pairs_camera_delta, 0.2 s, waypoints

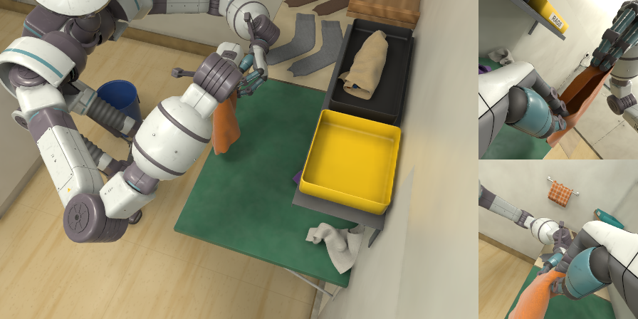R -35 -226 1098, -2 27 96, 31 -91 27, 0, tips 18 48 154, 26 61 154, 5 62 155. L -21 -223 1247, -75 66 -6, -58 -62 53, 0, tips 21 -51 153, 34 -63 155, 5 -60 155. Base. Camera 1918, -1 -56 -83

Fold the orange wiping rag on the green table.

R: position x=+0 y=+6 z=-2 rotation rx=+0.6 ry=+5.5 rz=+7.2 grip=+1 thumb thumb_x=+7 thumb_y=+29 thumb_z=-11 index index_x=+3 index_y=-17 index_z=-7 middle middle_x=+1 middle_y=-10 middle_z=-6 | L: position x=+3 y=-2 z=-2 rotation rx=+1.2 ry=+1.8 rz=-4.2 thumb thumb_x=+3 thumb_y=-27 thumb_z=-12 index index_x=-5 index_y=+18 index_z=-8 middle middle_x=+1 middle_y=+9 middle_z=-5 | base forward=+0 left=+0 turn_left=+0.0
